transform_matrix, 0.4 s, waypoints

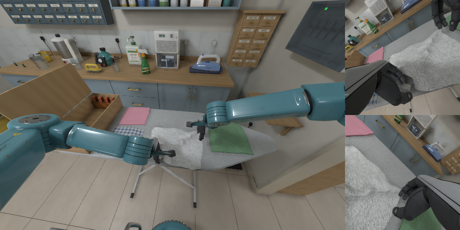R 498 -92 942, -13 1 -99, 99 -1 -13, 32, tips 15 23 124, 21 70 125, 4 70 125. L 382 97 911, -9 -17 -98, -95 -27 13, 33, tips 15 -23 124, 21 -71 125, 4 -71 125. Base. Head 6 43. Camera 141 8 1395, 73 7 -68, 10 -99 0
right matrix: 0.006 0.991 -0.134 0.498 1.000 -0.005 0.005 -0.092 0.005 -0.134 -0.991 0.942; gripper: 0.032; thumb: 0.015 0.023 0.124; index: 0.021 0.070 0.125; middle: 0.004 0.070 0.125
left matrix: 0.287 -0.954 -0.086 0.382 -0.948 -0.270 -0.166 0.097 0.135 0.129 -0.982 0.911; gripper: 0.033; thumb: 0.015 -0.023 0.124; index: 0.021 -0.071 0.125; middle: 0.004 -0.071 0.125
base: 0.000 0.000 0.000
head: 0.101 0.752

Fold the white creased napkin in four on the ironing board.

right matrix: -0.001 0.978 -0.210 0.449 1.000 0.000 -0.005 -0.086 -0.004 -0.210 -0.978 0.940; index: 0.021 0.071 0.125
left matrix: 0.262 -0.957 -0.124 0.382 -0.945 -0.228 -0.235 0.100 0.196 0.179 -0.964 0.913; gripper: 0.034
